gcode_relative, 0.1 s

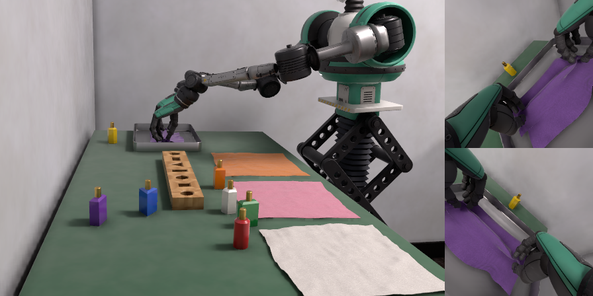R 649 -217 34, 0 4 -100, 99 13 1, 11, tips 15 36 123, 21 60 126, 4 64 125, -14 67 123, -29 65 111. L 668 -29 38, 1 -3 -100, -96 29 -2, 9, tips 15 -36 123, 22 -60 126, 3 -61 125, -14 -64 123, -30 -67 110. Base. Camera 767 1430 370, -20 -95 -24, -98 19 5

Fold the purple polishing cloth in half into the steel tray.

T1 G91 G1 X0.0 Y0.0 Z0.0 A0.0 B0.0 C0.0 S44.8
T1 M100 (thumb) -0.5 3.4 -0.7
T1 M100 (middle) 0.1 2.5 0.4
T1 M100 (ring) -0.2 3.0 -1.4
T2 G91 G1 X0.0 Y0.0 Z0.0 A0.0 B0.0 C0.0 S44.9
T2 M100 (thumb) -0.3 -2.1 -0.5
T2 M100 (index) -0.8 -3.1 -1.1
T2 M100 (middle) 0.0 -3.7 0.0
T2 M100 (little) -0.4 -2.1 -0.1
